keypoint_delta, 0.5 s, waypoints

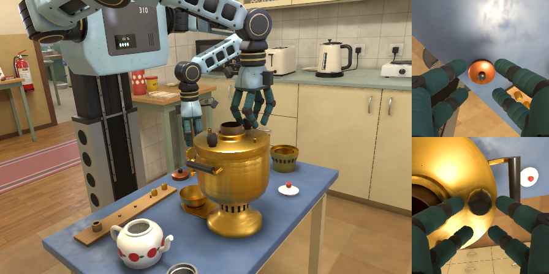R 103 219 737, 0 100 0, 74 0 67, 31, tips 18 -24 131, 19 23 131, -19 16 129, -19 -16 129. L -64 344 985, 0 100 0, 18 0 -98, 28, tips 19 22 131, 19 -22 131, -19 -22 131, -19 22 131. Base. Camera 476, -2 33 95, 100 6 0

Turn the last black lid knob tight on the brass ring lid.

R504500507518499486481500512t500499500i500500500m500507502r500493501 L500500500499500504501500496t500500500i500500500m500500500r500500500 B500500500
